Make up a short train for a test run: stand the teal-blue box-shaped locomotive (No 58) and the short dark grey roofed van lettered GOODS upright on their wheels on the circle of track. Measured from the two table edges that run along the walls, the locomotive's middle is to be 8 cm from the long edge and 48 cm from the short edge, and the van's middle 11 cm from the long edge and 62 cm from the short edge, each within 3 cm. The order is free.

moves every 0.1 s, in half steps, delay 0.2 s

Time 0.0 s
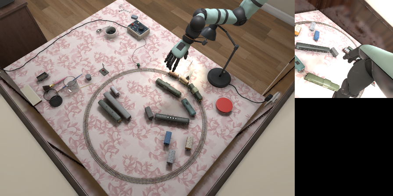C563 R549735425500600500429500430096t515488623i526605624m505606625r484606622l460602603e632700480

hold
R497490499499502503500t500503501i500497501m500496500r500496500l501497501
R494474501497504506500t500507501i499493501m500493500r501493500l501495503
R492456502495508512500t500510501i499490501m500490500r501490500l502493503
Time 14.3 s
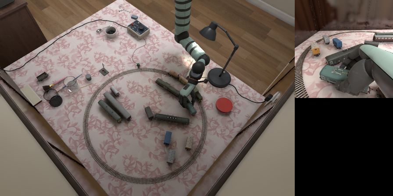C563 R570784384523579443413490452029t515523624i522568626m505567625r488566621l468564609e564758499

R462462437500486500500
R450478427500480500500
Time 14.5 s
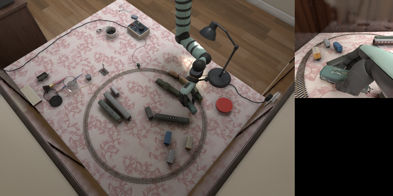C563 R568778381523579443414490451029t515523624i522568626m505567625r488566621l468565609e564758495

R448488433500478500500
R453496442500476500500
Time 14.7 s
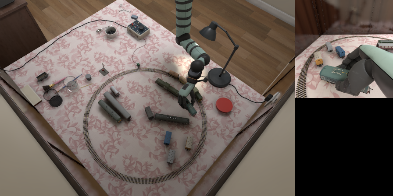C563 R564774373527579445417490445029t515523624i522568626m505567625r488566621l468565609e562757492

R454498443497474499500
R452500444497474499500
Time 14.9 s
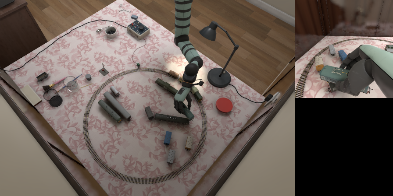C563 R558774366531579447422490438029t515523624i522568626m505567625r488566621l468565609e559756489

R450500444499474498500r500499500
R443500440499472498500
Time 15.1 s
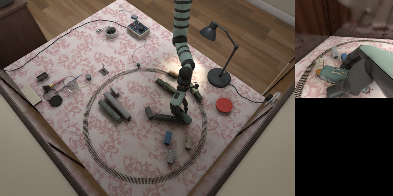C563 R553774360536579450429489431029t515523624i522568626m505567625r488566621l468565609e555755485

R437500437499470498500
R436500440500470500500
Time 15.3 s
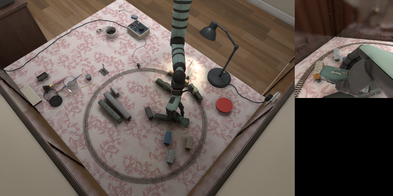C563 R548774354541579454436489424029t515523624i522568626m505567625r487566621l468565609e549753479

R439498445500472500500
R447498454501476497500
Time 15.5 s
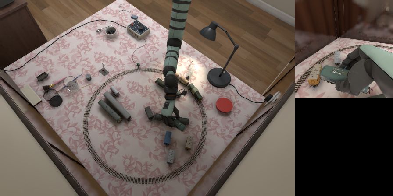C563 R541774347546579459445489417029t515523624i522568626m505567625r487567622l468565609e542748470

R454498464501482497500
R465500471500486500500
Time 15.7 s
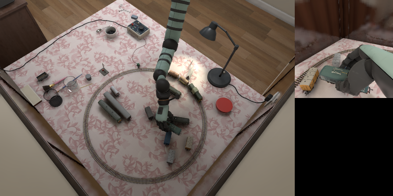C563 R535774342550579464454489412029t515523624i522568626m505567625r487567622l468565609e535741462

R476500479500490500500
R486498487500494500500
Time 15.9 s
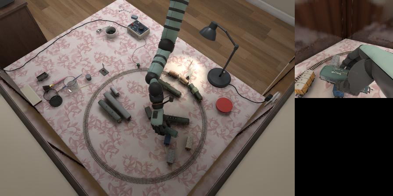C563 R530774338552579468459490409029t515523624i522568626m505567625r487567622l468565609e530736457

hold
hold
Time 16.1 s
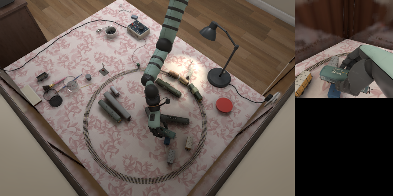C563 R528774336553579469462490408029t515523624i522568626m505567625r487567622l468565609e528733454

hold
hold
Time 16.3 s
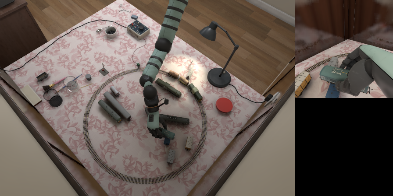C563 R528774336553579470463490408029t515523624i522568626m505567625r487567622l468565609e528732454

B501500498
B508497491
B519491480
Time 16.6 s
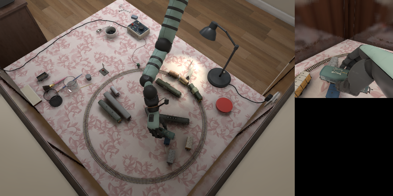C563 R528774336553579470463490408029t515523624i522568626m505567625r487567622l468565609e528733454

B530485467
R495494496 B540480457
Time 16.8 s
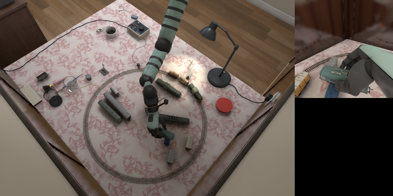C563 R524774335553579469461490408029t515523624i522568626m505567625r487566622l468565609e525733451

B547476448
B552473443
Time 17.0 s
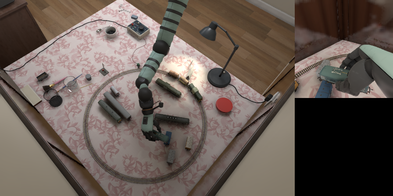C563 R512774328551579466456490411029t515523624i522568626m505567625r487567622l468565609e519733444

B554471440
B554471440
